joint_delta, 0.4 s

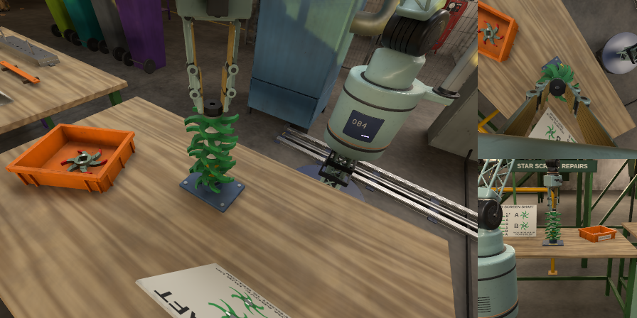R joints 25 34 97 0 49 -71, 742 -326 1082, 0 0 -100, -73 69 0, 42. Torso joints 151. Base. Camera 1098 -48 1320, -65 -36 -68, -54 84 8

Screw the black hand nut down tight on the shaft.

R500499502500499878484 B500500500
